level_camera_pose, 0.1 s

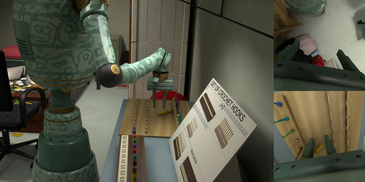R 109 479 1274, 0 100 1, -100 0 6, 30. L -248 546 1762, 0 100 0, -62 0 78, 110. Base. Camera 566, 1 31 95, 100 -2 0
R527620569500600501400500506030 L438636690500600500438500578110 B500500500

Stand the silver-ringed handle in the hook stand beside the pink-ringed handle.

R529621572499600501401499512030
